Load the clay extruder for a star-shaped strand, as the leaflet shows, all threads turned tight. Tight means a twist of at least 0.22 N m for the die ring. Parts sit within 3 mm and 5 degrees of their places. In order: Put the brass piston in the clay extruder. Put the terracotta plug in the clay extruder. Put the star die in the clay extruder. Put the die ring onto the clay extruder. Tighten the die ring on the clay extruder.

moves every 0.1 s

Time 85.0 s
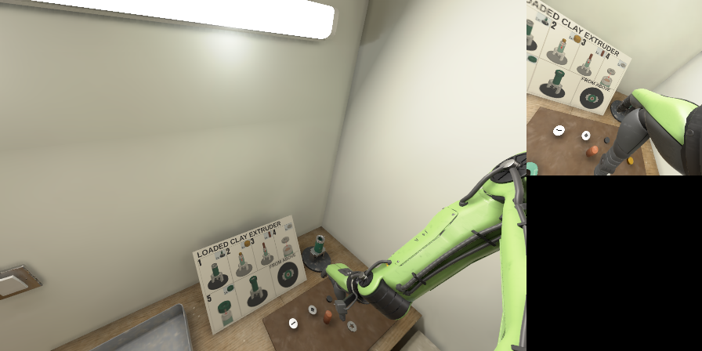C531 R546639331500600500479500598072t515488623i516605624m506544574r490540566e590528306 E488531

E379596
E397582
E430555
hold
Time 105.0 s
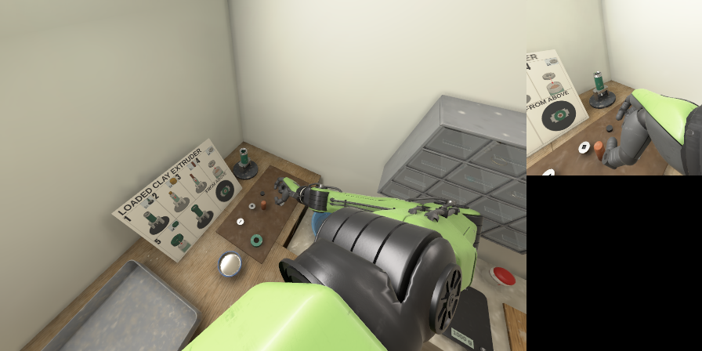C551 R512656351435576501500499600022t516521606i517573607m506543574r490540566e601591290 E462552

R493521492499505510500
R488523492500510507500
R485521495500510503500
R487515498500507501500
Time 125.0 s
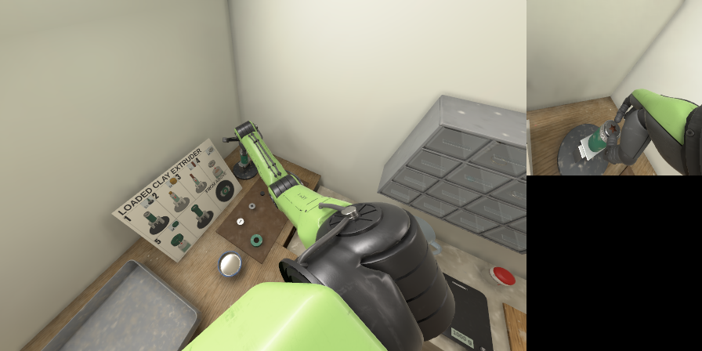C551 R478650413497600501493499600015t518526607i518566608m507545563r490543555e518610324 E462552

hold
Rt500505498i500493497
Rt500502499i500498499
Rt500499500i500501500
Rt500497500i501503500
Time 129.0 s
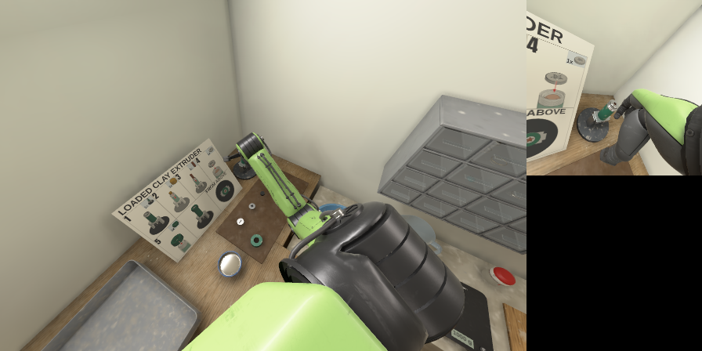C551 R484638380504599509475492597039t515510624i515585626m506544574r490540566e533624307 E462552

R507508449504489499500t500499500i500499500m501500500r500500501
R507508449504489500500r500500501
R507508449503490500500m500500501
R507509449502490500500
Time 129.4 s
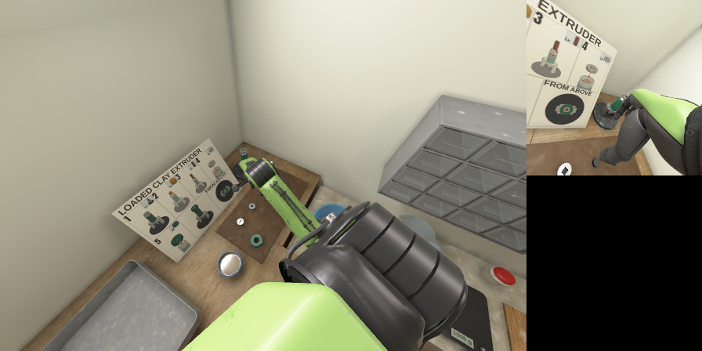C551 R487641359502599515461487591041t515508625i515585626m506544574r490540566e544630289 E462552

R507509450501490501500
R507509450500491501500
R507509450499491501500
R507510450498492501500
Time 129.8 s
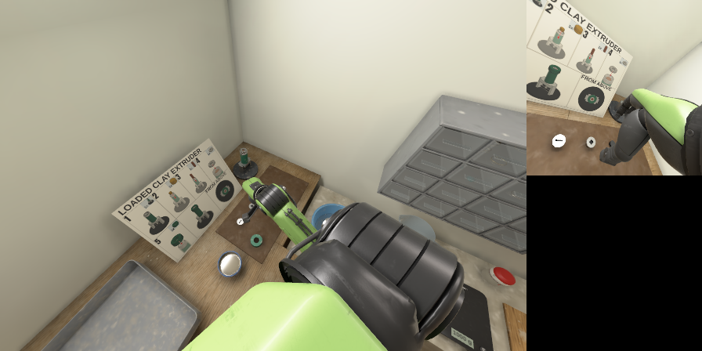C551 R490645338499599516449486585041t515508625i515585626m506544574r490540566e555632270 E462552

R507512450497494502500
R507515453495495502500
R506521458492498500500
R505528465490499498500
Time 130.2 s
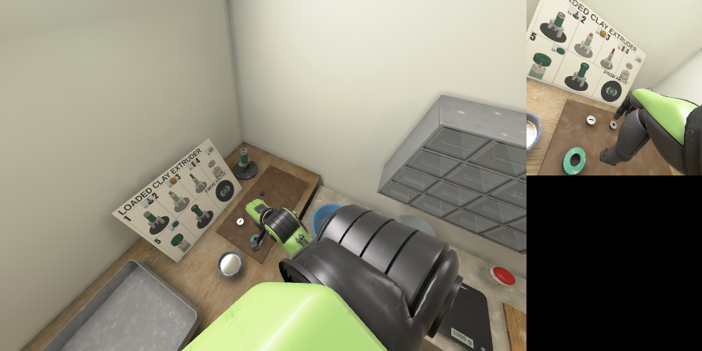C551 R493653319497600507445492583041t515508625i515585626m506544574r490540566e560629250 E462552

R503534474492499497500
R501537482494499498500
R501534489496499499500
R501527495499499499500
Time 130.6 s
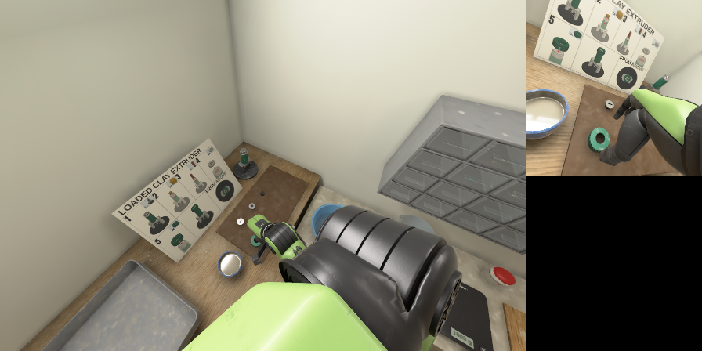C551 R494666312500600500443500582041t515508625i515585626m506544574r490540566e559627239 E462552

R500515498
hold
R499500500500500500500
hold
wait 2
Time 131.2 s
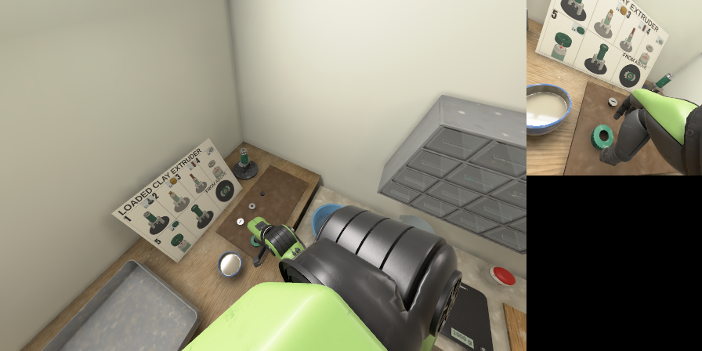C551 R494670312500600500443500582041t515508625i515585626m506544574r490540566e558627238 E462552

R499507502
R498514504
R498517504
R499517503
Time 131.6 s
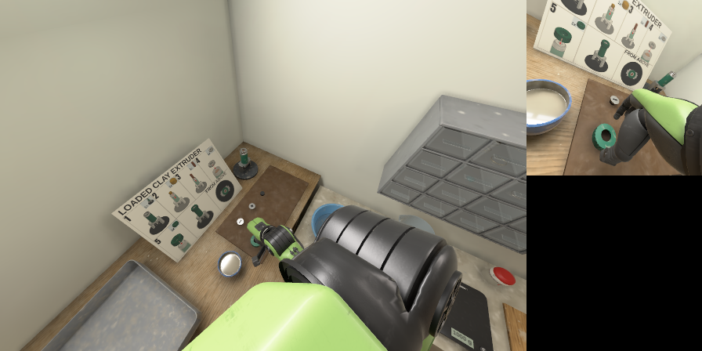C551 R494674313500600500443500582041t515508625i515585626m506544574r490540566e557627239 E462552

R499514501
R499511500t500503500i500498500
R500509500t500505500i500496500r500500499
R500508500t500502500i500498500r501500500
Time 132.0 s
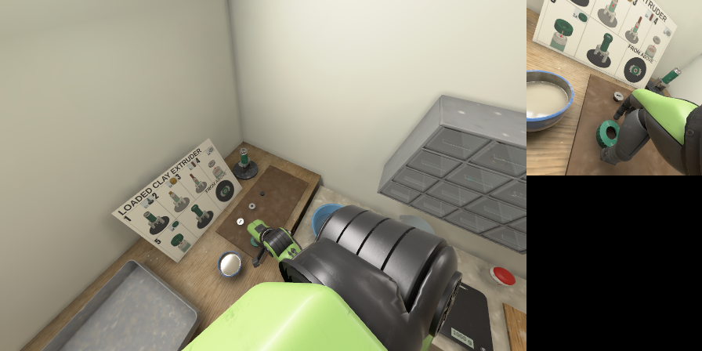C551 R494680313500600500443500582038t515510625i515583626m506544574r490540566e557628239 E462552

Rt500505500i500496500r500500499
R500501500t500499500i499501500r500500501
R500500500
Rt500504500i500495500
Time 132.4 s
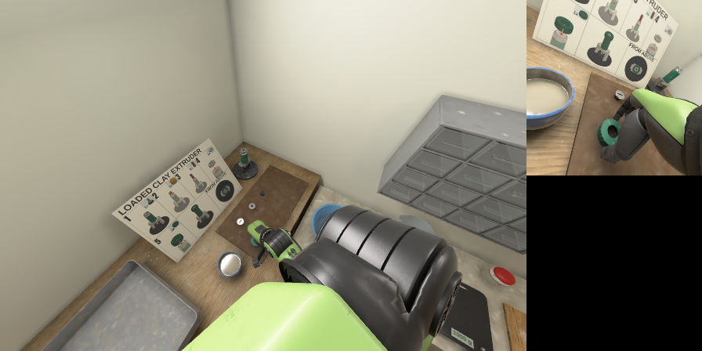C551 R494681313500600500443500582037t515511625i515582626m506544574r490540567e557628239 E462552

Rt500504500i500496500
Rt500504500i500495500
Rt500504500i500494500r500500499
Rt500504500
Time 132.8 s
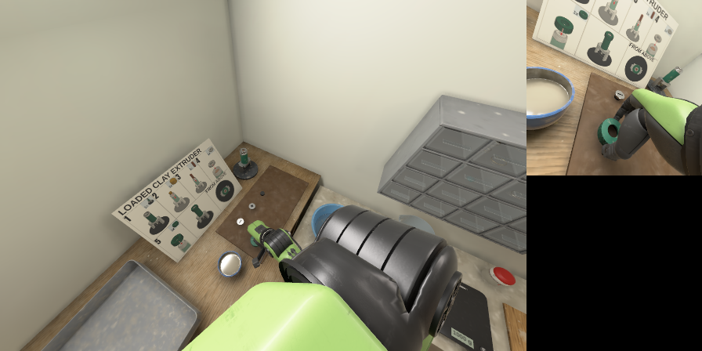C551 R494681313500600500443500582029t515516625i515576626m506544574r490540566e557628239 E462552

Rt500504500i500494500
Rt500504499i500494499
Rt500510499i501489498m500500497r500500497
Rt501515497i502485496
Ri502486497m500500497r500500497
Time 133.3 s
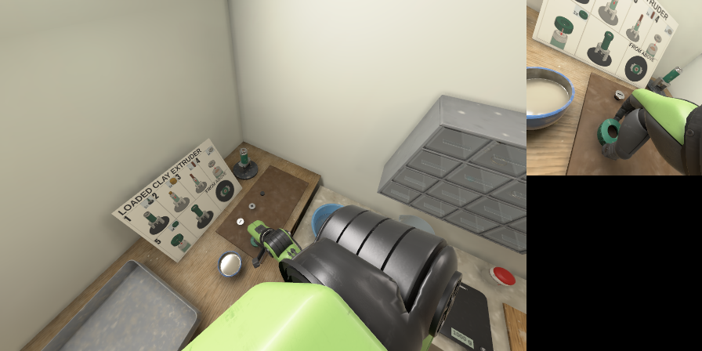C551 R494681313500600500443500582027t515517625i515573625m506544572r490540564e557628239 E462552

R500500500t501517497i502485497m500500497r500500497
Rm500500497
Rm500500497r500500497
hold
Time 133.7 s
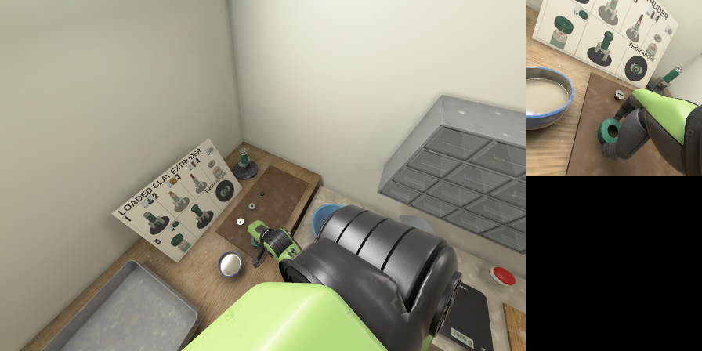C551 R494681313500600500443500582026t515517624i515573625m506544568r490540560e557628239 E462552

Rm500500497r500501497
R500496500
R500489500
R500481501m500501497r500501498
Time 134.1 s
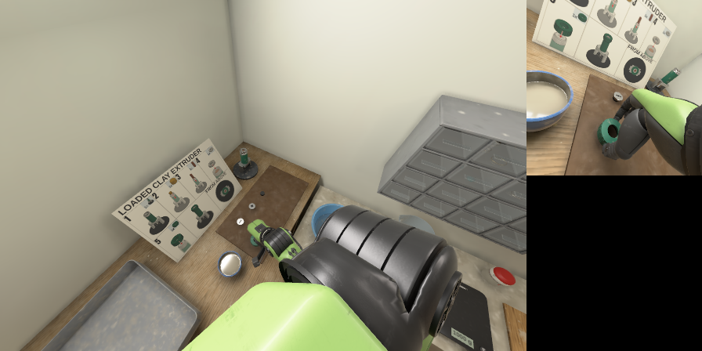C551 R494678313500600500443500582026t515517624i515573625m506544565r490541557e557627239 E462552

R500473502500501500500
R499466507502501501500
R498461513506501503500
R496462523508500503500
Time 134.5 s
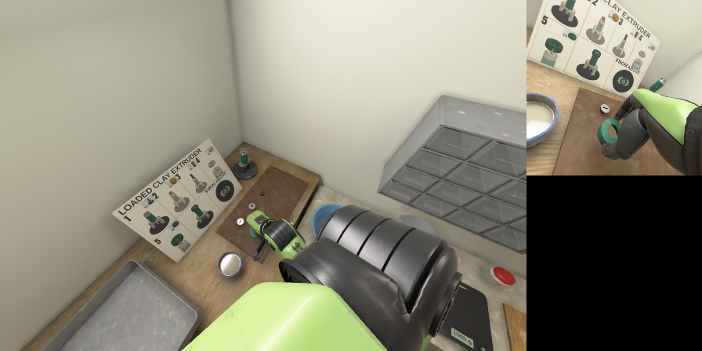C551 R493663318497600506444494582027t515517624i515573625m506545563r490542556e559628242 E462552

R494467532507501501500
R492473540506502499500
R491479546504504498500
R492483548503506498500
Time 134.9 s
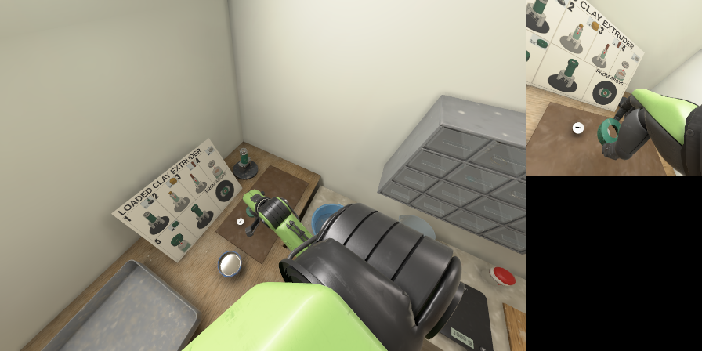C551 R490653333498599513446488583027t515517624i515573625m506545563r490542556e556631260 E462552

R492484548502507498500
R492484548502507498500
R492483549501508498500
R493483549499509498500
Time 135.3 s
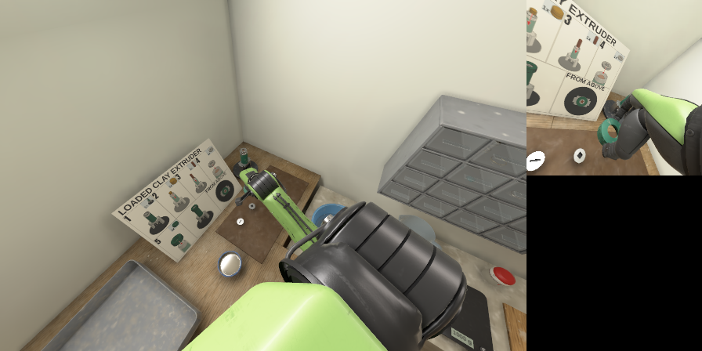C551 R486646356503599514457488589027t515517624i515573625m506545563r490542556e547632281 E462552

R492484549498510498500
R492484549497510499500
R493483549497510499500
R493484549496510500500
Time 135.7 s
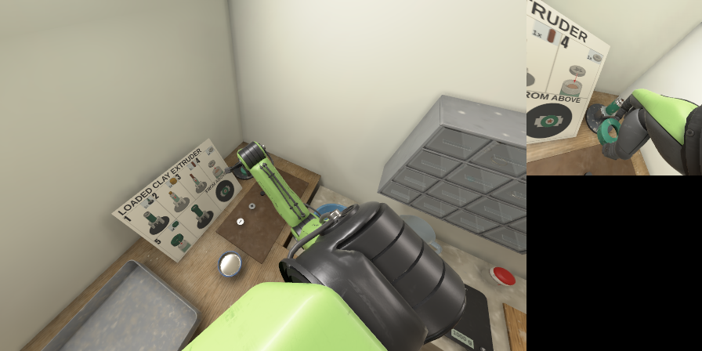C551 R483639377507599508470494595027t515517624i515573625m506545563r490542556e535627301 E462552

R493486549496510501500
R493489548496510502500
R494492545496511504500
R495495543497511504500
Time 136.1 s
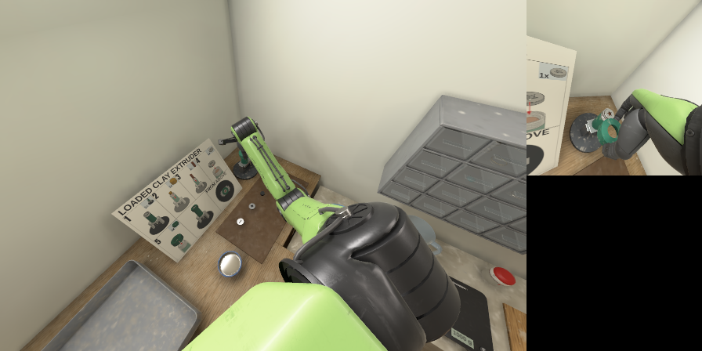C551 R480635396504600500486500599027t515517624i515573625m506545563r490542556e524617316 E462552

R495498542499508504500
R496500537501504503500
R497501530t502516497r500501500
R498501519
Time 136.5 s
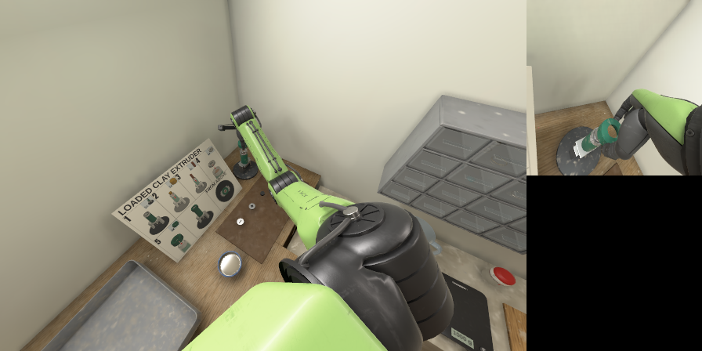C551 R478635411500600499492501600027t515517624i515574625m506545563r490543556e518607326 E462552

R499501508
hold
hold
R499507500t501518497i502482496
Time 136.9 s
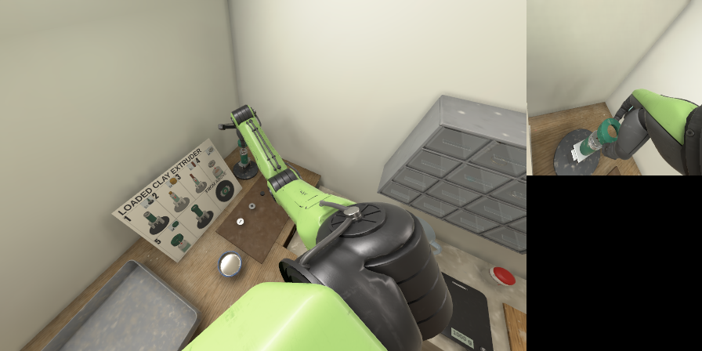C551 R478635412500600500491500600027t516518624i515574625m506545563r490543556e517606327 E462552

R498515501500499500500t501520496i502480495
R497519501
R498517500
R500514499500499500500
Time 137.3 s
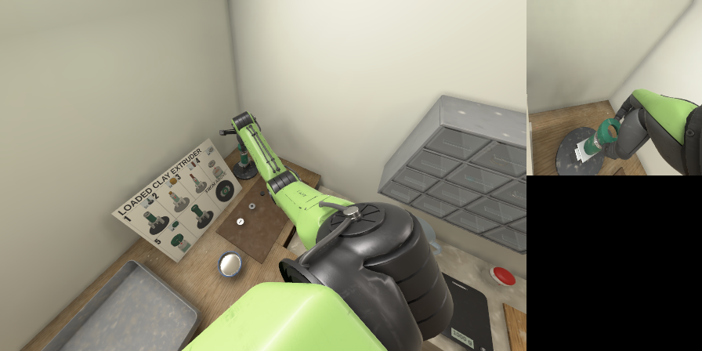C551 R477643413500600500490500599027t516518624i514573625m506545563r490543556e517607326 E462552

R500510499
R500507500
R500505500
R500504500
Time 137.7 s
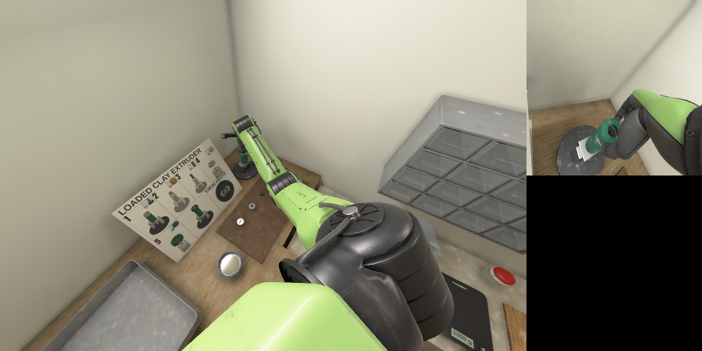C551 R477646413500600500489500599027t516518624i514573625m506545563r490543556e517608325 E462552

R499504500
R499505500
R500504500
R500502500
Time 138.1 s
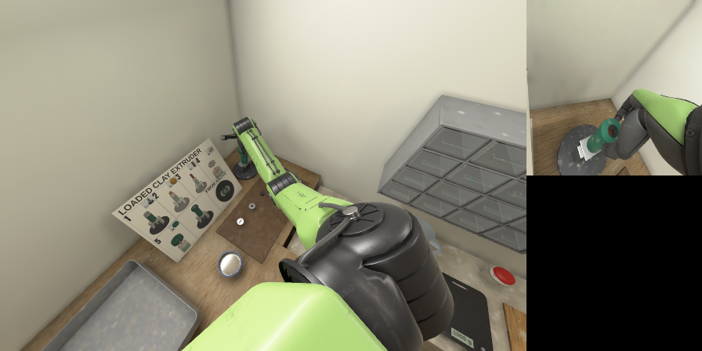C551 R477647413500600500489500599027t516517624i514573625m506545563r490543556e517608325 E462552

hold
R500502500500500500500
hold
Rt501517497i502484496m500500501
Rt500502500i500498500m500500502r500500502
Rt500495500i500505500m500500503r500499502
Rt495496500i505504500r500499503
Rt487499500i513501500m500500502
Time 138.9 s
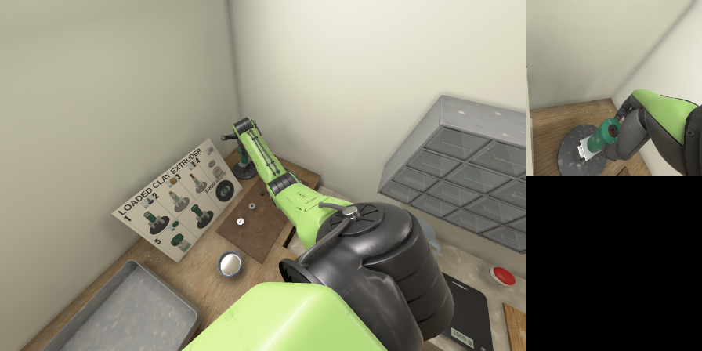C551 R477648413500600500489500599032t515514624i515576625m506545566r490542558e517608325 E462552

Rt481505500i519495500m500500502r500500502
Rt482509500i518492500
Rt491511500i508490499m500500502r500500501
Rt503515500i498486498r500500501
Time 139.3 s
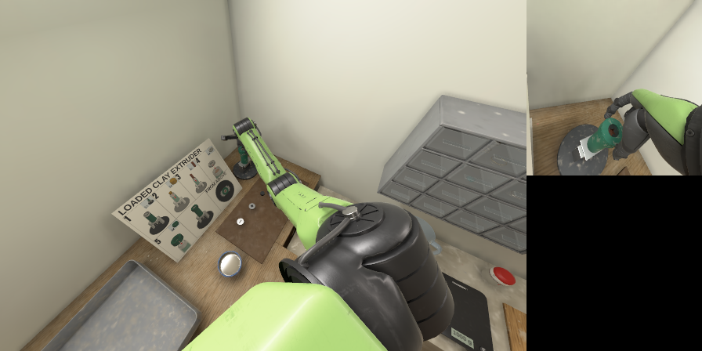C551 R477648413500600500489500599024t495519624i536571625m506545567r490542560e517608325 E462552

Rt511518499i490482496
Rt516514500i490484496r500500501
hold
Rt516513499i491485495m500500501
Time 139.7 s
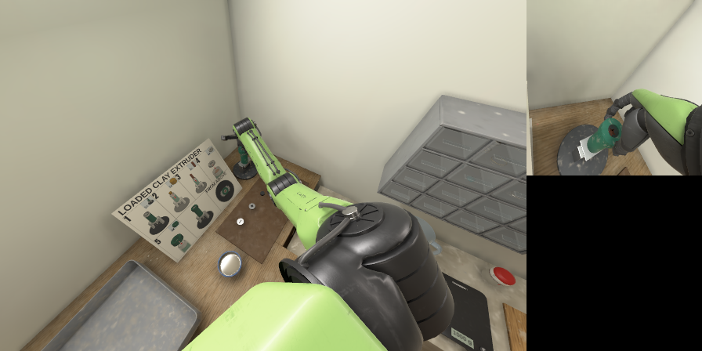C551 R477648413500600500489500599018t498523625i534567625m506545569r490542561e517608325 E462552

Rt516514498i490485495
Rt517514497i489485494
Rt517516497i489485495r500500501
Rt516517496i490484494
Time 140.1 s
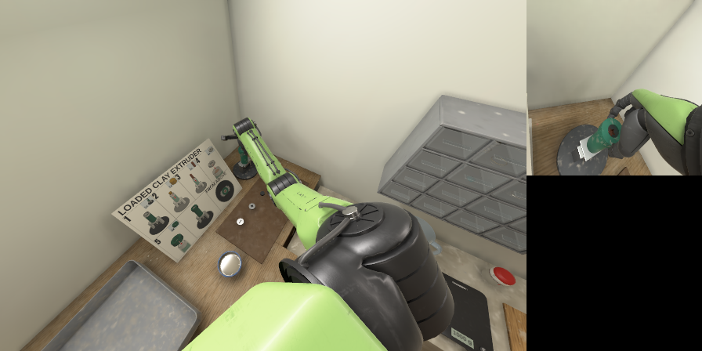C551 R477648413500600500489500599024t504519625i526571625m506545569r490542561e517608324 E462552

Rt515519496i492483495
Rt513520495i494482495
Rt505501500i495500500
Rt502498499i497503500
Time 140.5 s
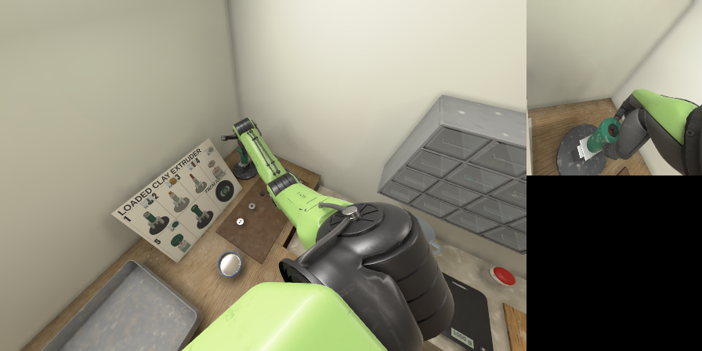C551 R477648413500600500489500599028t515516625i515573625m506545569r490542562e517609324 E462552

Rt501496500i499505500
Rt498497500i502503500
Rt491500500i510500500
Rt483504500i517496500
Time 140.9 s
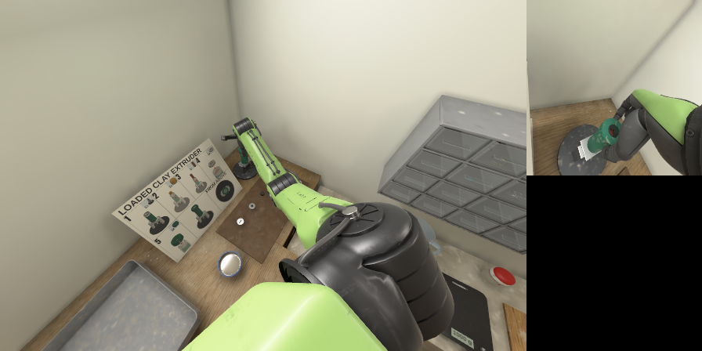C551 R477648413500600500489500599033t512513625i518577625m506545569r490542562e517608325 E462552

Rt481509500i519492500
Rt487510500i512491500
Rt499513500i502488499
Rt509517500i493484497
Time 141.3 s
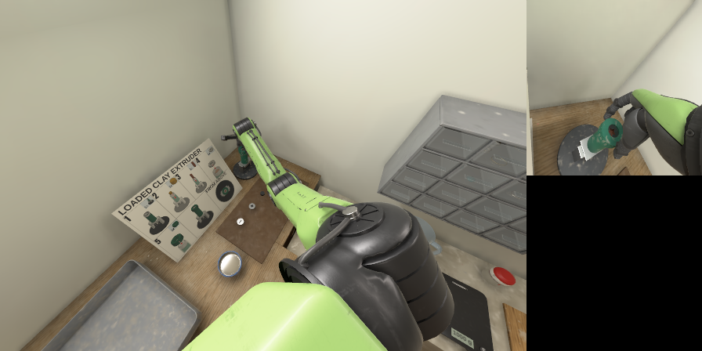C551 R477648413500600500489500599018t494523625i536567625m506545569r490542562e517608325 E462552

Rt513519499i490482495
Rt515513500i490485496
Rt516512500
Rt516512499i489485495
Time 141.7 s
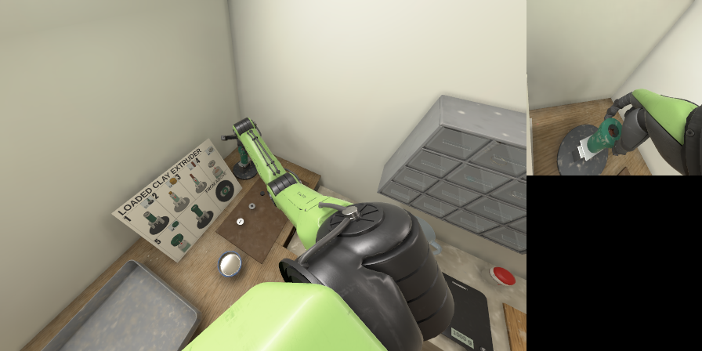C551 R477648413499600500489500599017t499524625i533567626m506545569r490542562e517608325 E462552

Rt516513498i490485495
Rt516515497i490485494
Rt515517496i490484494
Rt515518495i491483494
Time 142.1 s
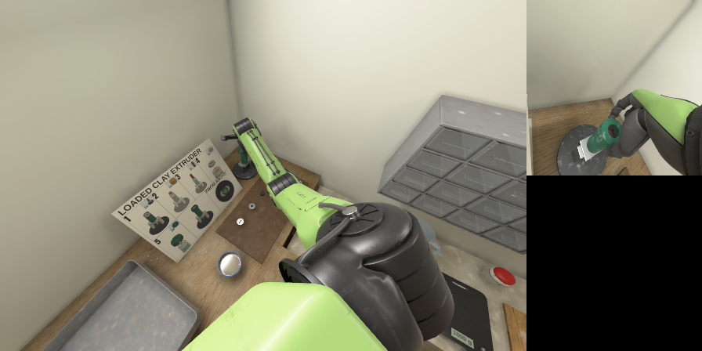C551 R477648413500600500489500599025t507518625i524571625m506545569r490542562e517608324 E462552

Rt514519495i493482495
Ri496482495
Rt503500500i497502500
Rt500497500i499505500
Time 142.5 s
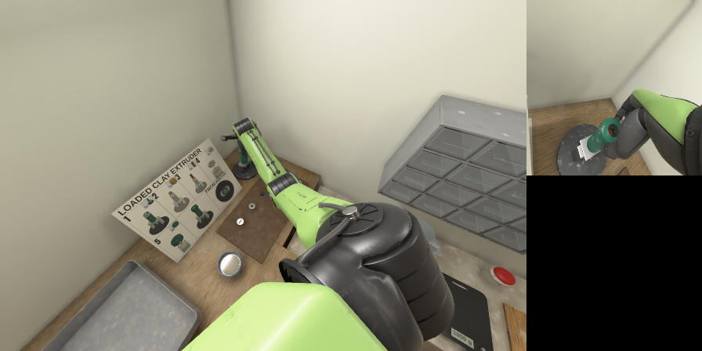C551 R477648412500600500489500599028t517516625i514573625m506545569r490542562e517609324 E462552

Rt498496499i501505500
Rt493498499i507502500
Rt485502500i515498500
Rt480507500i519494500
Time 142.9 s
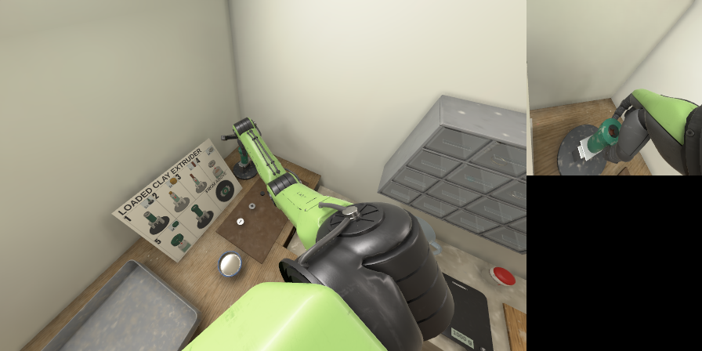C551 R477648413500600500489500599033t512513624i519577625m506545569r490542562e517608325 E462552

Rt483509500i516492500
Rt494511500i506490499
Rt505515500i496485498
Rt512519500i490482496
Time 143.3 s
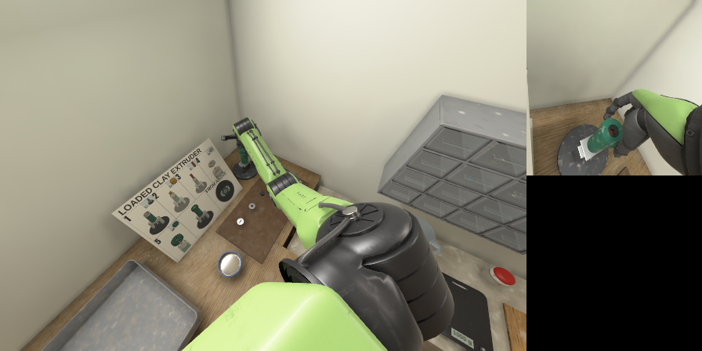C551 R477648413500600500489500599017t495524624i536567625m506545569r490542562e517608325 E462552

Rt516513500i490484496
Ri490485496
Rt516513499i490485495
Rt515514498i489485495
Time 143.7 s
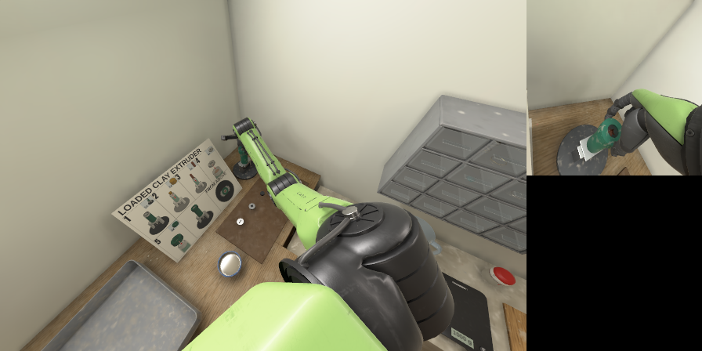C551 R477648413499600500489500599019t500522625i533568626m506545569r490542562e517608324 E462552

Rt515515497i489485494
Rt515516496i489484494
Rt515518496i491483495
Rt514519495i493482495
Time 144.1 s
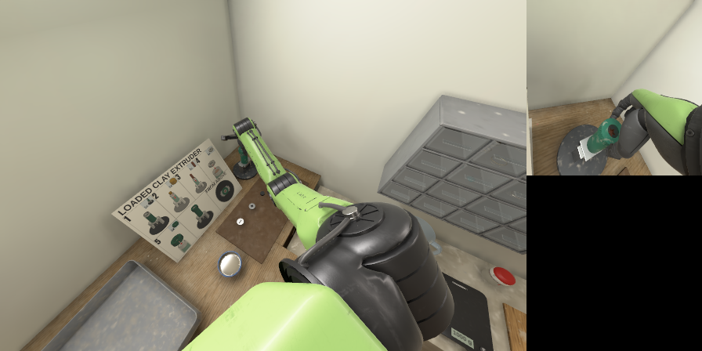C551 R477648413500600500489500599025t508518625i523572625m506545569r490542562e517608324 E462552

Ri496482495
Rt503500500i496501500
Rt500498500i498503500
Rt499496500i499505500
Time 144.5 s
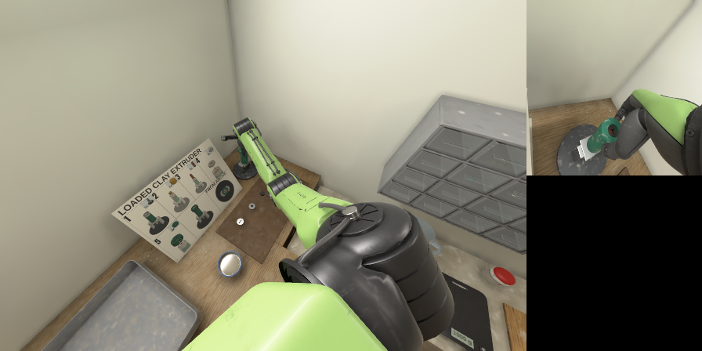C551 R477648413500600500489500599030t516515625i514575625m506545569r490542562e517609324 E462552

Rt496497500i504503500
Rt488500500i511500500
Rt481505500i518495500
Rt481509499i518492500
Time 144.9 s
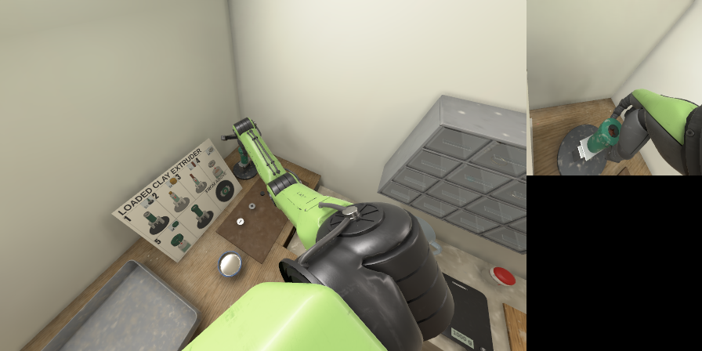C551 R477648413500600500489500599031t504514625i525576625m506545569r490542562e517608325 E462552

Rt490510499i511491499
R500500500t501514500i500487498
Rt510517500i492483497
Rt513518499i490482496
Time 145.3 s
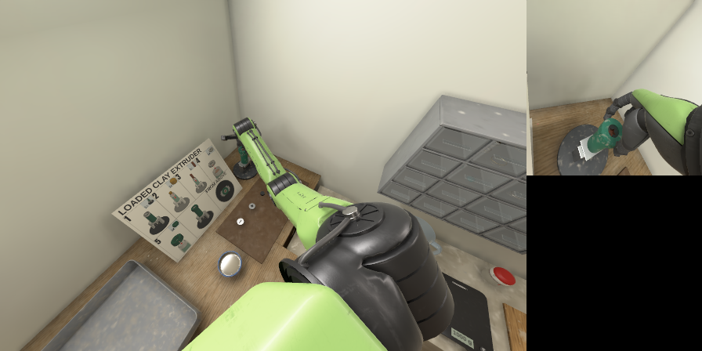C551 R477648413500600500489500599016t495524625i535566625m506545569r490542562e517608325 E462552

Rt515513500i490485496
Rt516512499
Rt516513499i489485495
Rt516514498i489485495
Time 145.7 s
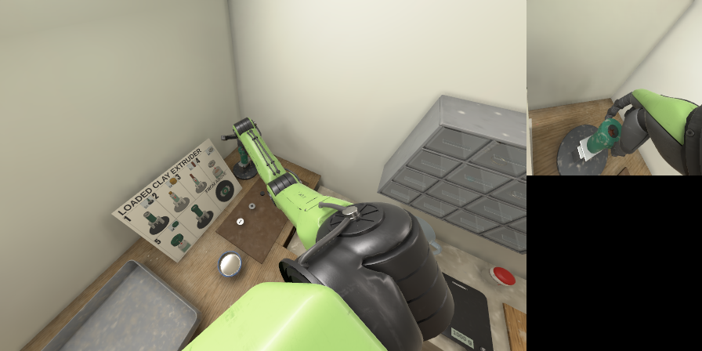C551 R477648413499600500489500599020t500521625i532568626m506545569r490542562e517608325 E462552

Rt516516497i489485494
Rt516518496i490484494
Rt515519495i492483494
Rt513521495i494482495
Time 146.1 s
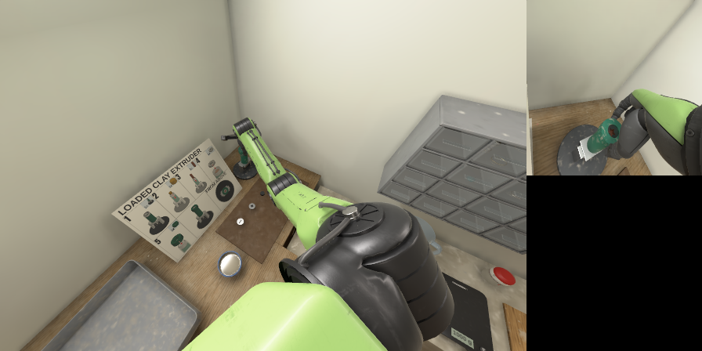C551 R477648413500600500489500599027t510517625i519572625m506545569r490542562e517608325 E462552

Rt510521495
Rt502499500i498502500
Rt500496499i500505500
Rt497496500i502505500
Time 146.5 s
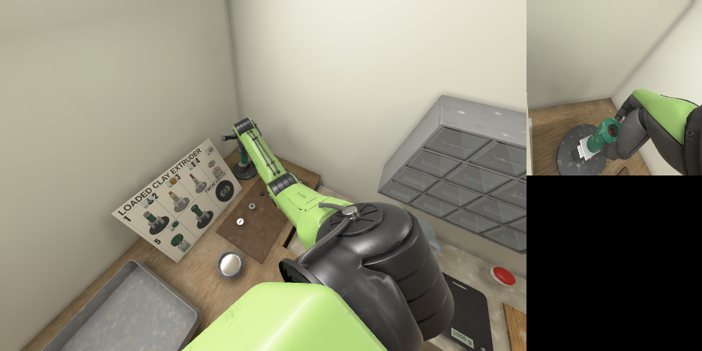C551 R477648413500600500489500599030t516515625i514575625m506545569r490542562e517609325 E462552

Rt491499500i508502500
Rt484503500i516497500
Rt480508500i519492500
Rt485510500i514491500
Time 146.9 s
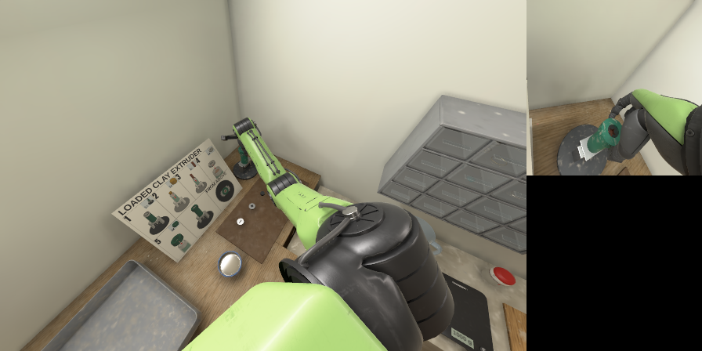C551 R477648413500600500489500599029t500515625i530574625m506545569r490542562e517608325 E462552

Rt496512500i504489499
Rt508517500i495485497
Rt513519499i490482495
Rt516513500i490485496
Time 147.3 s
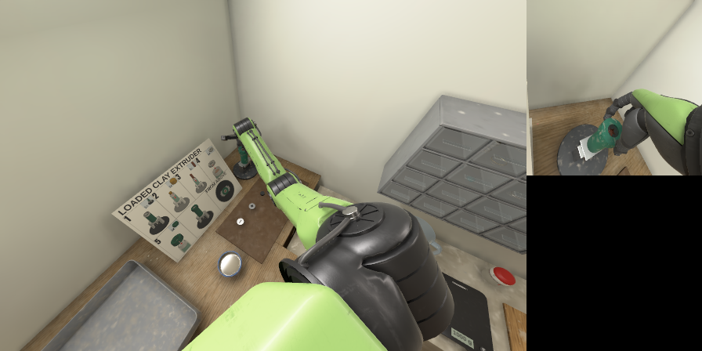C551 R477648413500600500489500599015t496526624i535566625m506545569r490542562e517608325 E462552

hold
Rt516512499i490485495
Rt516513498i490485495
Rt516514497i489485495
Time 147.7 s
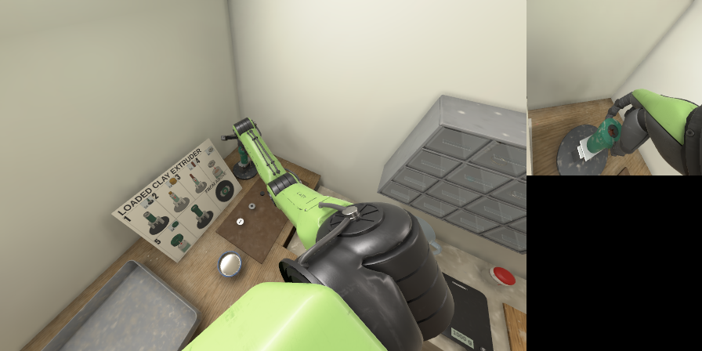C551 R477648413499600500489500599019t500522625i532568625m506545569r490542562e517608324 E462552

Rt516516496i489485494
Rt516518496i491484495
Rt514520496i493483495
Rt511521495
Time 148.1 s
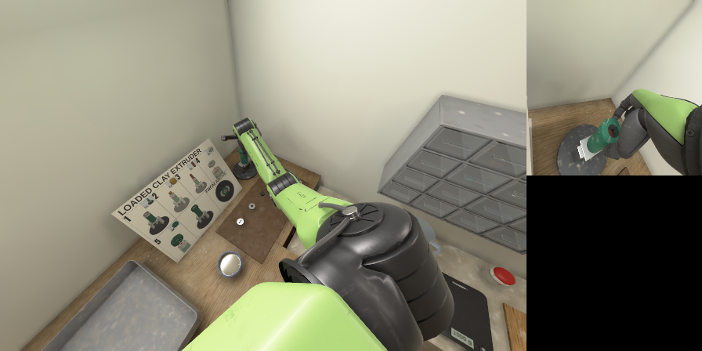C551 R477648413500600500489500599027t512517625i518572625m506545569r490542562e517608324 E462552

Rt504500499i497501500
Rt501497499i499504500
Rt500496499i500505500
Rt495498500i505503500
